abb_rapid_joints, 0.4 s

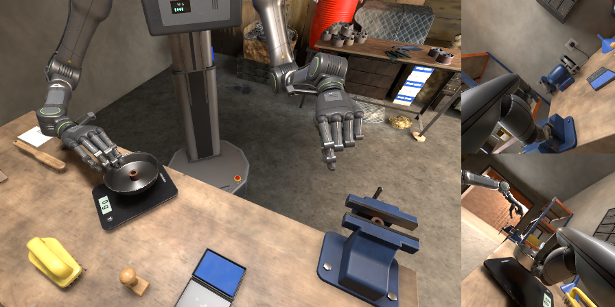R joints -8 40 105 114 -35 -77, 541 -358 972, 57 46 -68, 50 47 73, 0, tips 19 46 147, 26 63 150, 5 63 150, -15 72 144, -32 60 130. L joints 32 7 96 24 -54 -26, 812 145 1085, 61 -10 -79, -66 50 -56, 38, tips 18 -17 148, 18 -95 149, 7 -52 88, -11 -48 79, -25 -47 70. Torso joints 855. Camera 1081 -176 1463, -67 21 -71, 31 95 -1
T_ROB_R: MoveAbsJ [-8.4,40.1,104.9,114.2,-34.7,-77.3], vmax, fine, tool0;
T_ROB_R: g_MoveTo 0.0;
T_ROB_R: Set_thumb [18.9,46.4,147.1];
T_ROB_R: Set_index [25.9,63.3,149.6];
T_ROB_R: Set_middle [5.5,63.0,149.7];
T_ROB_R: Set_ring [-15.0,72.1,143.9];
T_ROB_R: Set_little [-32.4,60.1,130.2];
T_ROB_L: MoveAbsJ [32.2,6.7,95.9,24.0,-54.3,-26.0], vmax, fine, tool0;
T_ROB_L: g_MoveTo 38.4;
T_ROB_L: Set_thumb [17.6,-16.8,148.1];
T_ROB_L: Set_index [17.9,-94.6,149.4];
T_ROB_L: Set_middle [6.9,-51.6,88.4];
T_ROB_L: Set_ring [-11.5,-48.0,78.6];
T_ROB_L: Set_little [-25.2,-47.0,70.4];
Set_torso [854.7];

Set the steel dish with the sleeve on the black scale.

T_ROB_R: MoveAbsJ [-8.5,38.7,103.0,116.5,-35.6,-81.5], vmax, fine, tool0;
T_ROB_R: g_MoveTo 0.1;
T_ROB_R: Set_thumb [20.0,73.5,135.1];
T_ROB_R: Set_index [23.5,44.5,141.5];
T_ROB_R: Set_middle [5.7,52.8,144.5];
T_ROB_R: Set_ring [-14.9,70.9,143.4];
T_ROB_R: Set_little [-32.3,60.1,130.2];
T_ROB_L: Set_thumb [17.6,-17.3,148.1];
T_ROB_L: Set_index [17.6,-94.0,149.4];
T_ROB_L: Set_middle [7.3,-52.2,87.8];
T_ROB_L: Set_ring [-11.5,-48.1,78.7];
T_ROB_L: Set_little [-24.9,-47.0,70.5];
